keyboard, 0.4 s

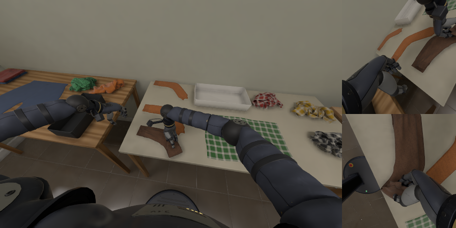R 8 633 289, 34 61 -72, -26 79 55, 19, tips 15 30 124, 21 64 125, 4 64 125, -13 64 121, -28 65 109. L -289 511 389, 0 100 0, -61 0 -79, 50, tips 15 -14 124, 21 -79 126, 4 -79 125, -13 -79 122, -28 -82 109. Base. Head 8 50. Camera 1474, 0 77 64, 100 0 0

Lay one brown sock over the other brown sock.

R> a5 r2 w9 x1
